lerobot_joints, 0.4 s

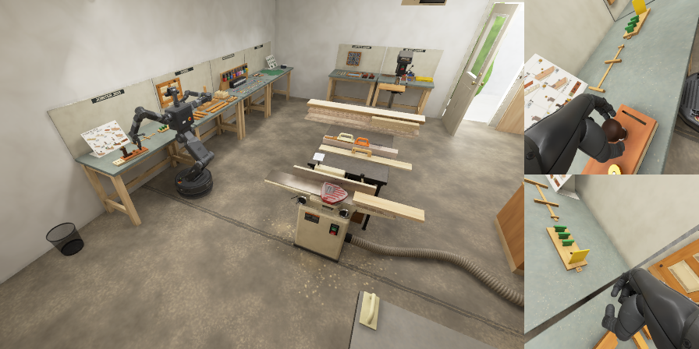R joints 70 105 -61 116 109 -59 -18, 340 -431 1066, 0 1 -100, 88 48 0, 6, tips 18 32 106, 18 62 108, 6 43 74, -10 40 66, -22 39 59. L joints 11 128 -65 117 13 30 61, 226 474 941, 0 -1 -100, -78 62 -1, 49, tips 15 -14 124, 24 -78 125, 6 -79 125, -10 -41 61, -22 -40 56. Torso joints 319. Base. Camera -2078 2027 2289, 35 -72 -59, -90 -43 -1
{"right_j1.pos": 70.0, "right_j2.pos": 104.6, "right_j3.pos": -61.2, "right_j4.pos": 116.0, "right_j5.pos": 109.3, "right_j6.pos": -59.4, "right_j7.pos": -17.8, "right_grip.pos": 6, "right_thumb_x.pos": 17.6, "right_thumb_y.pos": 31.8, "right_thumb_z.pos": 106.2, "right_index_x.pos": 18.3, "right_index_y.pos": 62.5, "right_index_z.pos": 107.8, "right_middle_x.pos": 6.4, "right_middle_y.pos": 43.3, "right_middle_z.pos": 74.1, "right_ring_x.pos": -9.7, "right_ring_y.pos": 40.3, "right_ring_z.pos": 66.0, "right_little_x.pos": -21.6, "right_little_y.pos": 38.9, "right_little_z.pos": 59.4, "left_j1.pos": 11.0, "left_j2.pos": 127.8, "left_j3.pos": -65.0, "left_j4.pos": 117.1, "left_j5.pos": 12.6, "left_j6.pos": 30.3, "left_j7.pos": 60.6, "left_grip.pos": 51, "left_thumb_x.pos": 15.0, "left_thumb_y.pos": -14.4, "left_thumb_z.pos": 124.2, "left_index_x.pos": 23.9, "left_index_y.pos": -78.2, "left_index_z.pos": 124.8, "left_middle_x.pos": 6.2, "left_middle_y.pos": -79.0, "left_middle_z.pos": 125.5, "left_ring_x.pos": -10.0, "left_ring_y.pos": -40.7, "left_ring_z.pos": 61.0, "left_little_x.pos": -21.7, "left_little_y.pos": -39.6, "left_little_z.pos": 56.1, "t1.pos": 318.9, "forward.pos": 0.0, "left.pos": 0.0, "turn_left.pos": 0.0}

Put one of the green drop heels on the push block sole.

{"right_j1.pos": 70.0, "right_j2.pos": 104.6, "right_j3.pos": -61.2, "right_j4.pos": 116.0, "right_j5.pos": 109.3, "right_j6.pos": -59.4, "right_j7.pos": -17.8, "right_grip.pos": 6, "right_thumb_x.pos": 17.6, "right_thumb_y.pos": 30.9, "right_thumb_z.pos": 106.3, "right_index_x.pos": 18.3, "right_index_y.pos": 62.4, "right_index_z.pos": 107.8, "right_middle_x.pos": 6.4, "right_middle_y.pos": 43.4, "right_middle_z.pos": 74.3, "right_ring_x.pos": -9.8, "right_ring_y.pos": 40.4, "right_ring_z.pos": 65.7, "right_little_x.pos": -21.5, "right_little_y.pos": 39.0, "right_little_z.pos": 59.5, "left_j1.pos": 10.6, "left_j2.pos": 127.8, "left_j3.pos": -64.5, "left_j4.pos": 116.7, "left_j5.pos": 12.6, "left_j6.pos": 30.5, "left_j7.pos": 60.9, "left_grip.pos": 50, "left_thumb_x.pos": 15.0, "left_thumb_y.pos": -15.4, "left_thumb_z.pos": 124.2, "left_index_x.pos": 23.9, "left_index_y.pos": -78.3, "left_index_z.pos": 124.8, "left_middle_x.pos": 6.1, "left_middle_y.pos": -78.5, "left_middle_z.pos": 125.5, "left_ring_x.pos": -10.0, "left_ring_y.pos": -39.0, "left_ring_z.pos": 64.0, "left_little_x.pos": -21.1, "left_little_y.pos": -39.1, "left_little_z.pos": 58.1, "t1.pos": 318.9, "forward.pos": 0.0, "left.pos": 0.0, "turn_left.pos": 0.0}
